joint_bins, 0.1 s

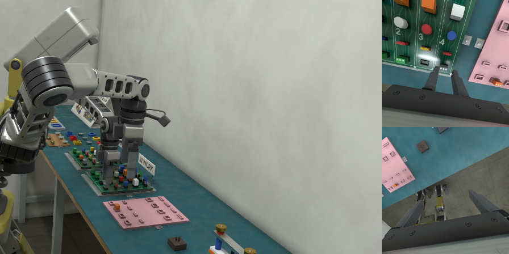R joints -14 131 34 123 -49 81 -133, 321 -243 284, 0 0 -100, 0 -100 0, 110. L joints 100 65 -116 130 -98 74 -101, 326 240 60, 0 0 -100, 23 -97 0, 31. Torso joints 380. Base. Camera 133 -1406 695, 28 93 -24, 96 -26 12

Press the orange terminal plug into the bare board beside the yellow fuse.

128 128 128 128 128 128 128 255 128 113 134 126 133 130 141 71 128 128 128 128
